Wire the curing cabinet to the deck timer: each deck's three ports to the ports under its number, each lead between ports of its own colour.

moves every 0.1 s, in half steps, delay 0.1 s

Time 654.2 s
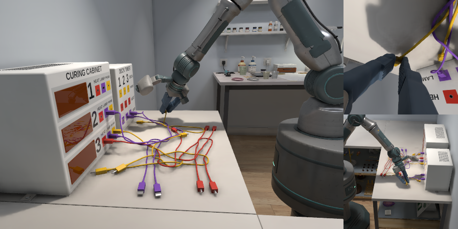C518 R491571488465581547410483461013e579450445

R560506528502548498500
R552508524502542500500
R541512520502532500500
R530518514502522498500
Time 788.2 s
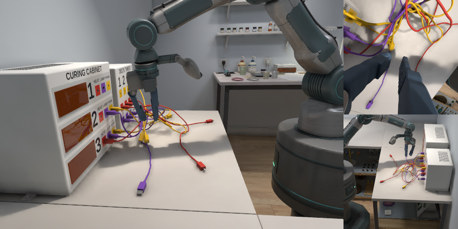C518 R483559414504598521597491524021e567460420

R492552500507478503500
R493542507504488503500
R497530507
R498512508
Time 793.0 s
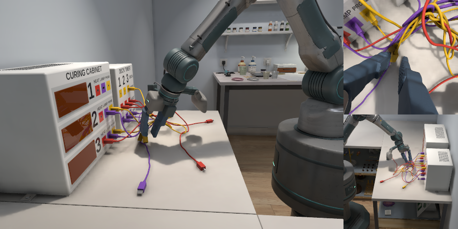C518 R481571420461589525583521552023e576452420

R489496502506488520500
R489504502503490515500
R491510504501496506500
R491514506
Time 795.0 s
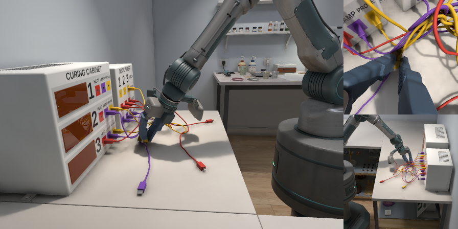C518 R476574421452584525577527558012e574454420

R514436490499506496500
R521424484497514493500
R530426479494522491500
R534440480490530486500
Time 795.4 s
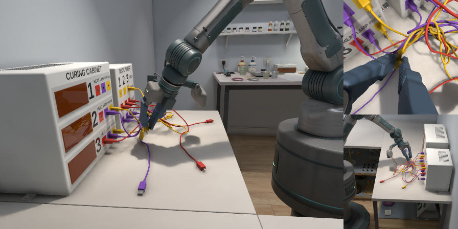C518 R480560418458586528583525550012e582448420

R527454489487538483500
R516466503485542483500
R503474519483548484500
R492478531480550486500
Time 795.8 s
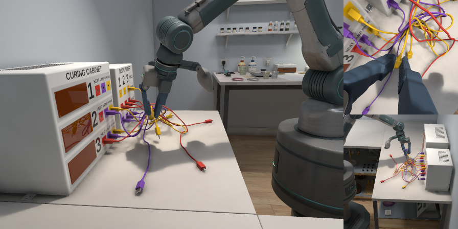C518 R483552418478593528597517519012e581449421

R487482536480552488500
R487486536480552490500
R488486532477552494500
R490486531476552495500
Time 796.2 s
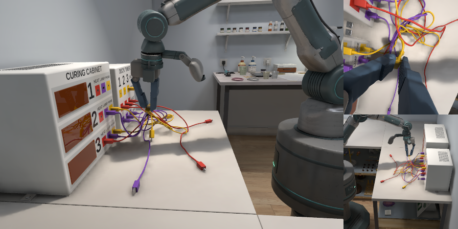C518 R480549425494598517597509478012e573454426

R490486529476552497500
R490486529476552499500
R490486531477552502500
R488486530477552504500
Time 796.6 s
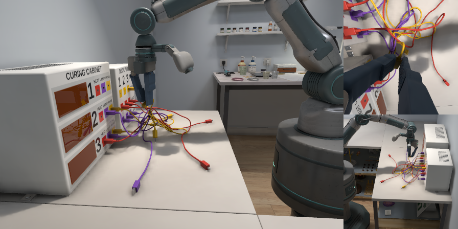C518 R478547431499600501581501442012e570456433

R486484530478552508500
R486484532478552510500
R486484532480552510500
R483484533481552513500
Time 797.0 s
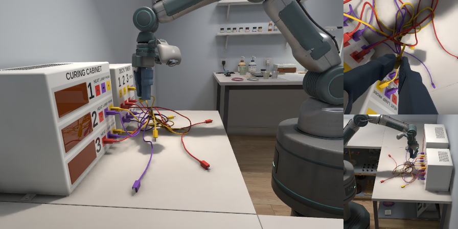C518 R474544438491599486553493415012e572454440

R481484533483552515500
R481484533484552517500
R480486531487548516500
R476488530489542514500
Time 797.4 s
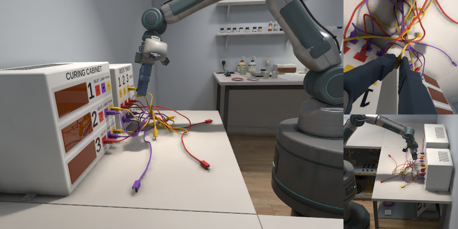C518 R470542445474595481519486403012e577451443

R471494525491534513500
R466500520496526509500
R469504512499514506500
R477502506499506504500
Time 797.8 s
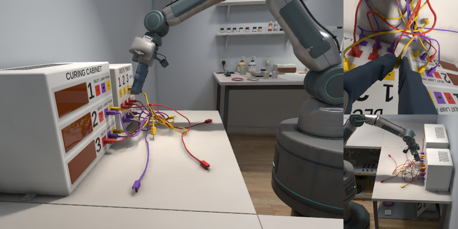C518 R462542449464592483500482402012e575452445

R489498504
hold
hold
hold
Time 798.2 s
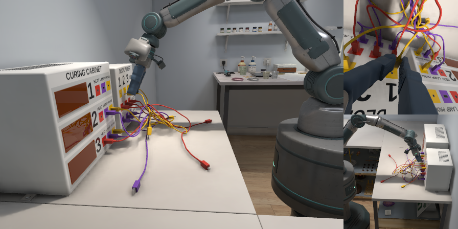C518 R461542449463591484500482402012e574453445

hold
hold
hold
hold
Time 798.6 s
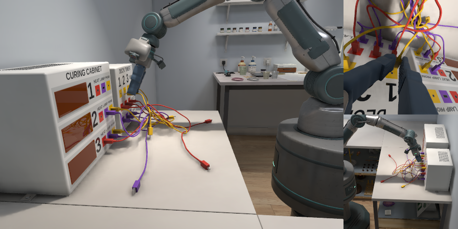C518 R461542449463591484500482402012e574453445

hold
hold
hold
hold
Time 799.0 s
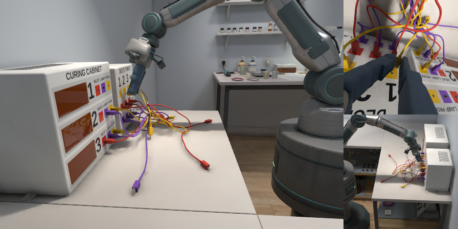C518 R461542449463592484500482402012e574453445

hold
hold
R498498500
R494498499
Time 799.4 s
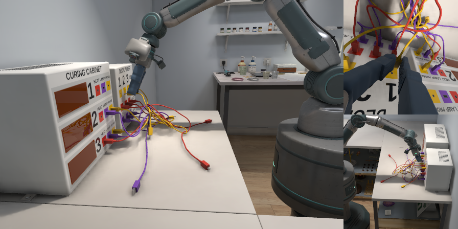C518 R460542449463591483500482402012e574453445

R492498500
R491496502
R493496503
R493496503
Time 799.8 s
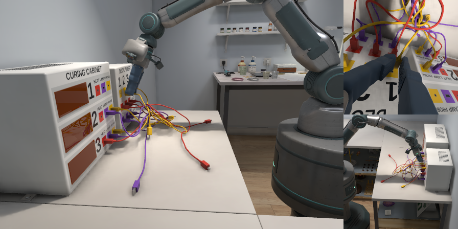C518 R458543449463592483500482402012e572455445

R491496502
R492496500
R496496501
hold
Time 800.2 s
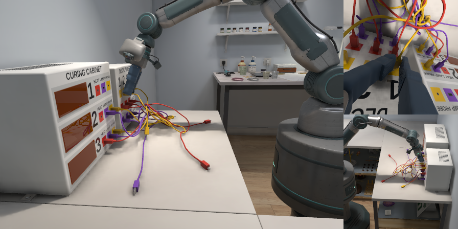C518 R457542449463592484499482402012e571456445

hold
hold
R496496501
R489496502
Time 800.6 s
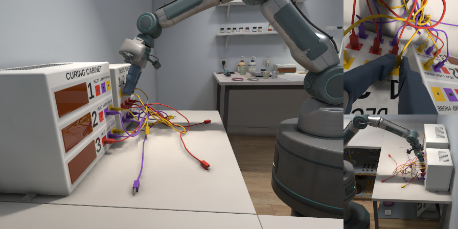C518 R456542449463592484499482402012e570456445

R487496502
R487498502
R485498501
R484498501
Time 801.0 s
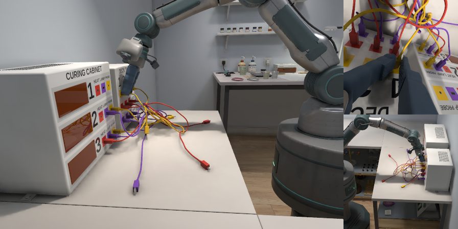C518 R454542449464592483499482402012e568458445

R481498503
R477498502
R477498502
hold
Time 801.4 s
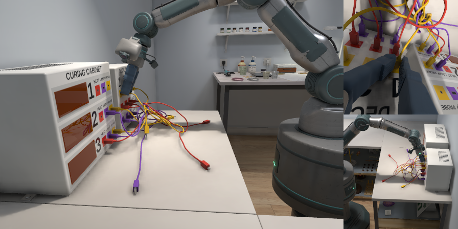C518 R454542450466592483499482402012e567459446

hold
R485498501
R494498501
R498498502
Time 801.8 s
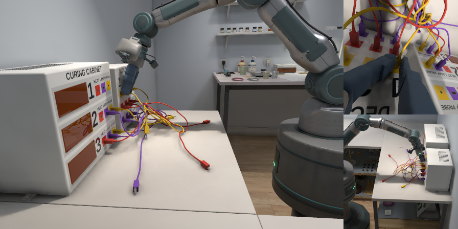C518 R454542450465592483500482402012e568459446

R502498500499500504510
R502498500500500502509
R502496498
hold
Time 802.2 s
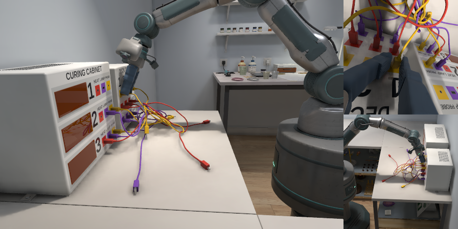C518 R454542449464592483500482402021e568458446

R506490501
R510482502
R514474503
R518470503500496498500
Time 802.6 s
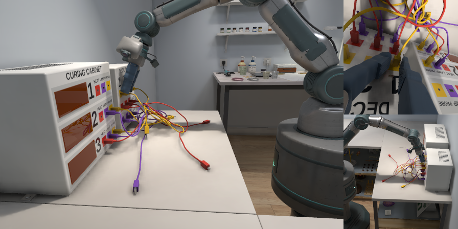C518 R455540449463592483500482402021e570456445

R520466500501490496500
R524472492504480491500
R527482485505470485500
R529494475506460479500
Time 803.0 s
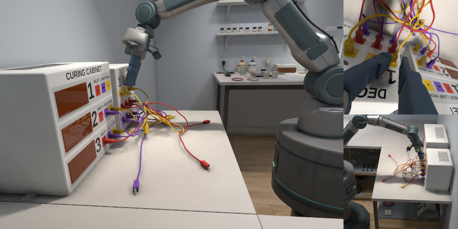C518 R460534448472594481512484402021e571456445

R532500471509454475500
R534504470513450474500
R532506471515450476500
R532510471517450477500
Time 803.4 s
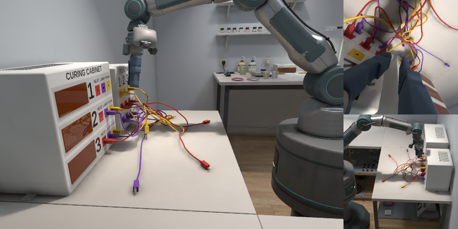C518 R466535442496599484544487411021e563462442

R532514473519450477500
R529516475522450480500
R529516477522450482500
R529518475524452482500
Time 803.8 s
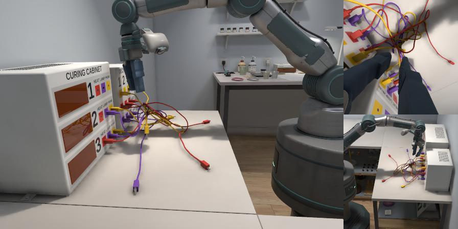C518 R472539436514599501572491431021e558467435

R525518476525452484500
R525520476529450489500
R525520478528450491500
R522520480528452493500
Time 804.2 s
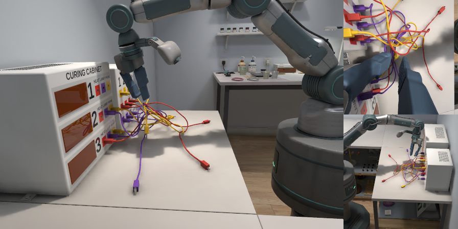C518 R477544431518595527592494460021e559467425

R518524481529452495503
R518526483531450500500
R518528483530450502500
R513530486530452504500
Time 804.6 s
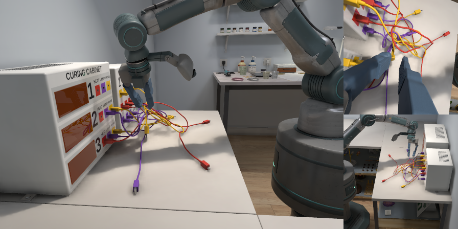C518 R480550427504585552600498495024e565463416

R511534486528454505500
R508534489525456509500
R505534493520460510500
R499538504517470507500
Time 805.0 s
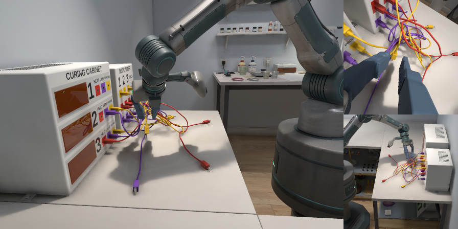C518 R481558425480574565596501528024e570460411

R495538513513478507500
R495532517507486503500
R497520518
R498510512
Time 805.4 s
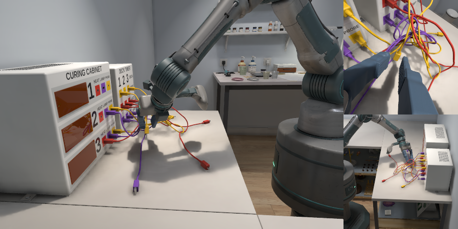C518 R480565428471569567592502539024e568461410

hold
hold
hold
R501504506501510504500
R498512510500520508500
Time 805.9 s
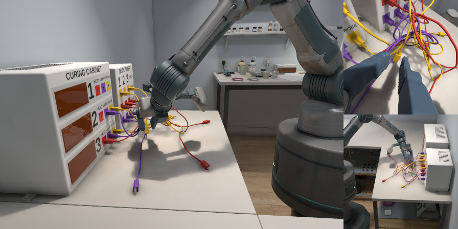C518 R479566428471569567593502538024e567462410

R497516514500522508500
R499512518501518506500
R499510518
R499510516
